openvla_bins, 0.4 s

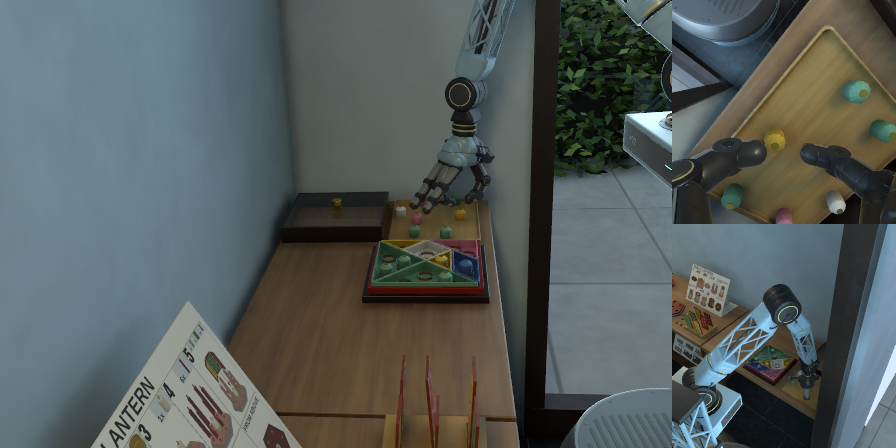R 309 -51 1957, -1 95 32, -86 16 -48, 33, tips 0 -30 158, 30 125 157, 0 27 161, -30 118 163. Base. Camera 1551, -6 -93 -37

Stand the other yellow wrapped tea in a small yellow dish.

130 128 135 128 130 128 55 128 128 128 128 128 128 128 128 128 128 130 126 128 128 128
